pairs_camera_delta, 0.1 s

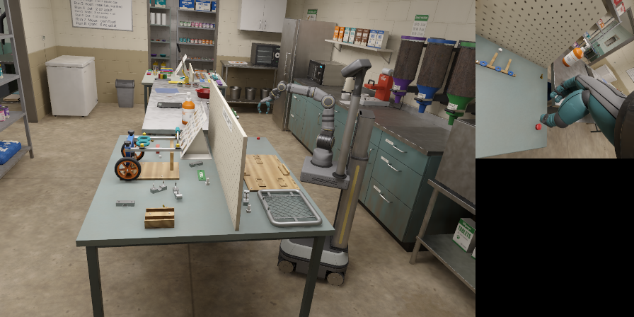R 177 -319 2339, -8 92 38, -93 -20 30, 36, tips 12 15 104, 18 64 105, 3 64 105. Base. Camera 831, 8 -92 -38

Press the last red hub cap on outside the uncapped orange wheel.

position x=-7 y=+35 z=+64 rotation rx=+0.1 ry=-0.2 rz=+0.0 grip=+1 thumb thumb_x=+0 thumb_y=+0 thumb_z=+0 index index_x=+0 index_y=+0 index_z=+0 middle middle_x=+0 middle_y=+0 middle_z=+0
